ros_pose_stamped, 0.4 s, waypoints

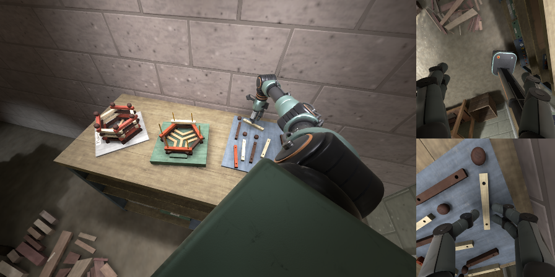R 396 -720 925, 0 0 -100, 8 -100 0, 21, tips 0 -20 145, 12 19 146, -12 18 146. L 379 352 1323, 0 0 -100, 0 -100 0, 126, tips 0 75 145, 12 -74 147, -12 -74 147. Base. Head -45 50. Camera 107 -56 1564, 45 -45 -77, -71 -71 0
right_pose: {position: {x: 0.3962, y: -0.7200, z: 0.9247}, orientation: {x: 0.999, y: 0.041, z: 0.000, w: 0.001}}
right_gripper: {position: 0.0211}
right_thumb: {thumb_x: 0.0000, thumb_y: -0.0196, thumb_z: 0.1454}
right_index: {index_x: 0.0115, index_y: 0.0188, index_z: 0.1463}
right_middle: {middle_x: -0.0115, middle_y: 0.0182, middle_z: 0.1464}
left_pose: {position: {x: 0.3793, y: 0.3516, z: 1.3226}, orientation: {x: -1.000, y: 0.000, z: 0.001, w: 0.000}}
left_gripper: {position: 0.1261}
left_thumb: {thumb_x: 0.0000, thumb_y: 0.0751, thumb_z: 0.1454}
left_index: {index_x: 0.0115, index_y: -0.0741, index_z: 0.1465}
left_middle: {middle_x: -0.0115, middle_y: -0.0741, middle_z: 0.1465}
base: {forward: 0.0000, left: 0.0000, turn_left: 0.000}
head: {pan: -0.784, tilt: 0.874}

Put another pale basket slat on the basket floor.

right_pose: {position: {x: 0.3972, y: -0.7195, z: 0.9005}, orientation: {x: 0.999, y: 0.041, z: -0.001, w: 0.001}}
right_gripper: {position: 0.0209}
right_thumb: {thumb_x: 0.0000, thumb_y: -0.0193, thumb_z: 0.1453}
right_index: {index_x: 0.0115, index_y: 0.0189, index_z: 0.1463}
right_middle: {middle_x: -0.0115, middle_y: 0.0183, middle_z: 0.1463}
left_pose: {position: {x: 0.3793, y: 0.3514, z: 1.3226}, orientation: {x: -1.000, y: 0.000, z: 0.001, w: 0.000}}
base: {forward: -0.0002, left: 0.0000, turn_left: 0.000}
head: {pan: -0.782, tilt: 0.873}
